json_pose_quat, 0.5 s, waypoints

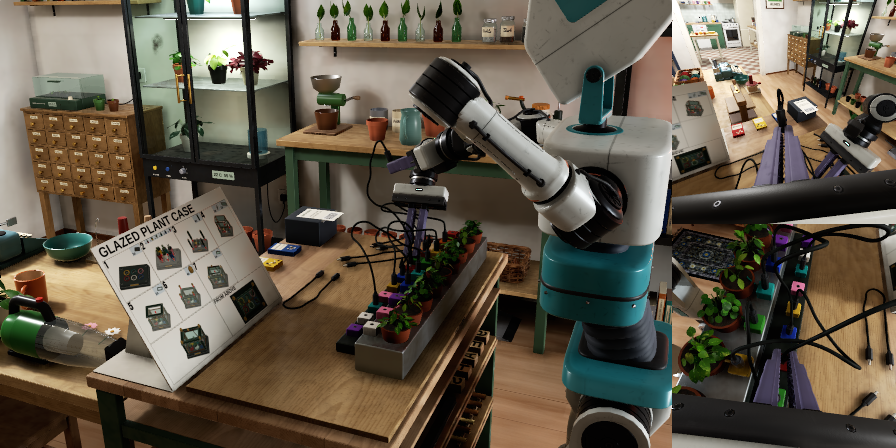R 470 -117 85, -5 58 -81, 100 8 0, 11. L 475 -22 321, 81 -41 -41, -38 -91 15, 4. Base. Camera -57 1386 721, 41 -85 -33, -90 -43 -3
{"right": {"position": [0.470, -0.117, 0.085], "rotation": [0.225, -0.646, -0.699, -0.207], "gripper": 0.011}, "left": {"position": [0.475, -0.022, 0.321], "rotation": [0.168, 0.831, -0.126, 0.515], "gripper": 0.004}, "base": [0.000, 0.000, 0.000]}

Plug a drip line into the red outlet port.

{"right": {"position": [0.470, -0.116, 0.066], "rotation": [0.225, -0.648, -0.699, -0.204], "gripper": 0.000}, "left": {"rotation": [0.167, 0.831, -0.134, 0.514], "gripper": 0.000}}
